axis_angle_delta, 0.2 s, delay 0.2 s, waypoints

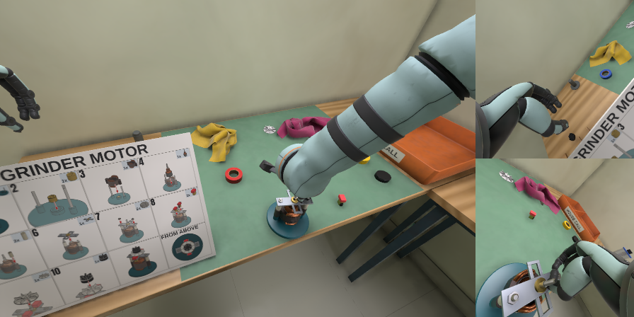R 455 -214 89, 0 0 -100, 56 -83 0, 0, tips 14 33 87, 16 47 90, 6 38 53. L 483 310 326, 0 0 -100, -99 -12 0, 23, tips 13 -22 104, 20 -57 105, 5 -57 106. Base. Camera 175 -5 506, 72 -9 -69, -10 -99 2

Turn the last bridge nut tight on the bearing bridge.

right position: 0.0 0.0 0.0; rotation: -0.52 -0.08 -0.85 0.5; thumb: 0.2 0.3 -0.1; index: 0.1 -0.5 -0.2; middle: 0.0 0.0 0.0
left position: 0.0 -0.1 0.1; gripper: 2.3; index: 0.0 0.0 0.0; middle: 0.0 0.0 0.0
base: 0.0 0.0 0.0
